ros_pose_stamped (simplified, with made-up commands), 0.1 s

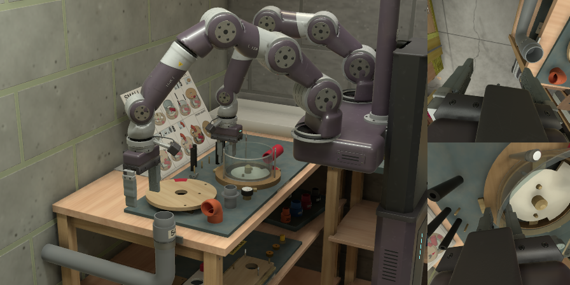R 462 -84 60, 0 1 -100, -100 -2 0, 26. L 398 504 179, 0 0 -100, 0 -100 0, 94. Base. Camera -494 1801 876, 44 -83 -34, -88 -47 0
right_pose: {position: {x: 0.4623, y: -0.0843, z: 0.0601}, orientation: {x: -0.714, y: 0.701, z: 0.003, w: 0.002}}
right_gripper: {position: 0.0263}
left_pose: {position: {x: 0.3980, y: 0.5038, z: 0.1792}, orientation: {x: 1.000, y: 0.000, z: -0.001, w: 0.001}}
left_gripper: {position: 0.0940}
base: {forward: 0.0000, left: 0.0000, turn_left: 0.000}

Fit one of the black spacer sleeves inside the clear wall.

right_pose: {position: {x: 0.4624, y: -0.0839, z: 0.0642}, orientation: {x: -0.713, y: 0.701, z: 0.002, w: 0.001}}
left_pose: {position: {x: 0.3980, y: 0.5038, z: 0.1791}, orientation: {x: 1.000, y: 0.000, z: -0.001, w: 0.001}}
base: {forward: -0.0001, left: 0.0001, turn_left: 0.000}
